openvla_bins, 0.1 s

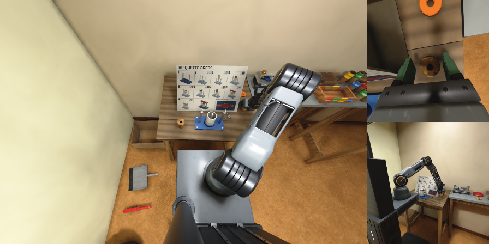R 429 -120 891, 1 -1 100, 100 3 -1, 62. Base. Head 0 62. Camera 1593, 0 -47 -88

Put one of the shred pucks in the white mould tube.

128 128 129 128 128 128 167 128 128 128 128 128
